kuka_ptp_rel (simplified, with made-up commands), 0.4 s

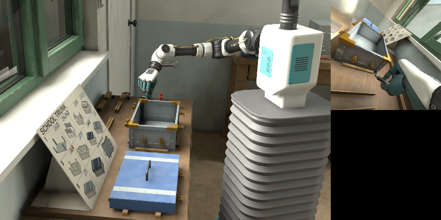R joints 3 70 96 109 -56 -56, 451 -422 114, 16 18 -97, 64 73 24, 0, tips 15 36 124, 16 57 127, 6 44 66, -10 38 59, -21 38 54. Torso joints 311. Base. Camera 876 1268 765, -27 -88 -38, -96 28 4

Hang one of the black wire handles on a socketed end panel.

PTP_REL {A1 -2.61, A2 2.36, A3 6.32, A4 5.39, A5 -4.22, A6 -5.88}
